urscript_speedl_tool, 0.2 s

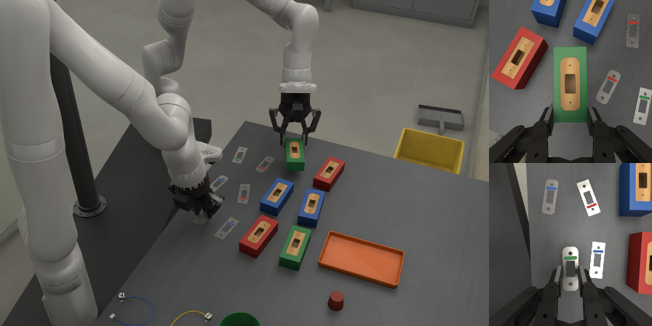R -90 848 862, 13 96 26, 90 0 -44, 23. L 135 847 1125, 0 95 -32, -100 1 2, 44. Camera 905, 0 64 77, 100 -1 0

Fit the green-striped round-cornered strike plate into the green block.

speedl(in_tool([0.089, 0.063, -0.173, 0.04, 0.01, -0.12]), a=5) # right
rq_move(194) # right
speedl(in_tool([0.136, 0.032, -0.109, -0.06, 0.01, 0.08]), a=5) # left
rq_move(151) # left
